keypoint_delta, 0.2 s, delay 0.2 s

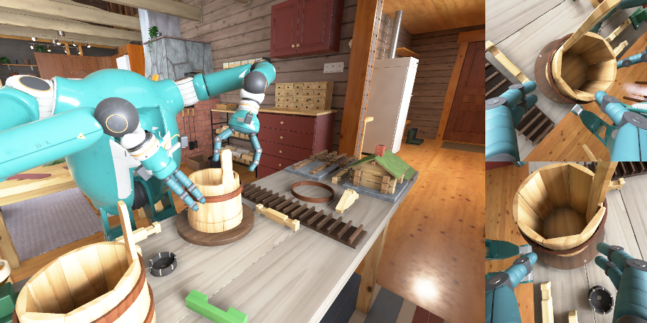R -143 245 502, 37 85 38, 63 7 -77, 90, tips 0 -54 146, 12 54 147, -12 53 147. L -27 200 613, -27 91 -32, -96 -29 0, 89, tips 0 54 146, 12 -53 147, -12 -53 147. Base. Camera 364, 0 31 95, 100 1 0

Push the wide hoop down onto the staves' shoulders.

R500500500t500500500i500500500m500500500 L509502507488502529491488461t500500500i500500500m500500499 B500500500
